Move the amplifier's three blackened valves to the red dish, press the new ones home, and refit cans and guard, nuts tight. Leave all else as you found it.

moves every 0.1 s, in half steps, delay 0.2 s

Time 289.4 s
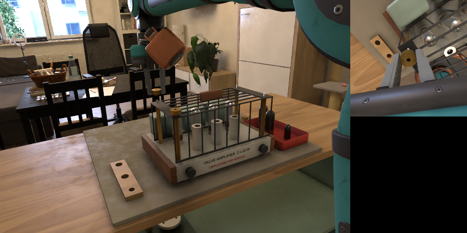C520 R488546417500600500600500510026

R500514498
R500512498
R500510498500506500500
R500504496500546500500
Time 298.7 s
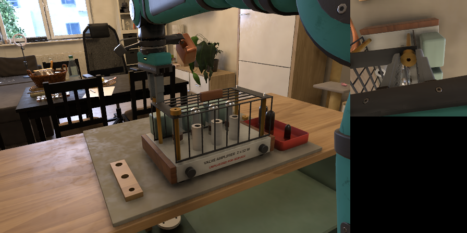C520 R488550417499600500467500594026

R500498498500650500500
R500498498500652498500
R501498498499644498500
R501498497500606500500
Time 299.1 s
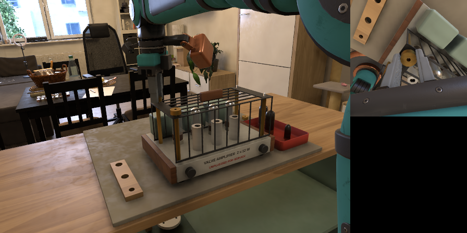C520 R488550417500600500547500588026

R500498497500560500500
hold
hold
hold
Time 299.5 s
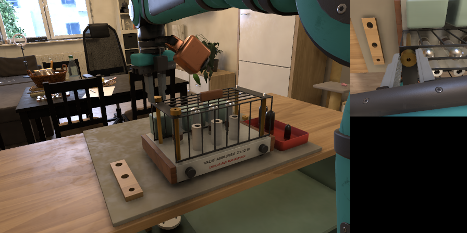C520 R488550417500600500581500558026

hold
R500498497500454500510
R500498497500408500509
R500498497500368500500
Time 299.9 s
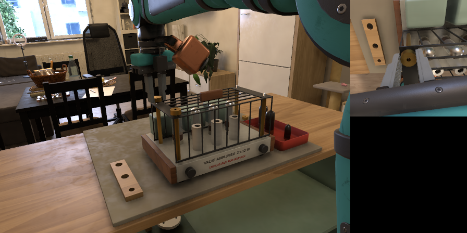C520 R488550417500600500580500561036

R501496496500354500500
R501496497500350500500
R501496497500348500500
R500498498502348500500
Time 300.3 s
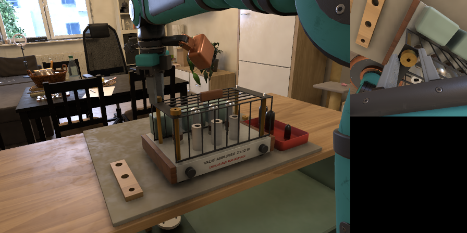C520 R488550417500600500517500599035

R500498496502348500500
R501498496502350500500
R500496496502350501500
R500496497502350501500
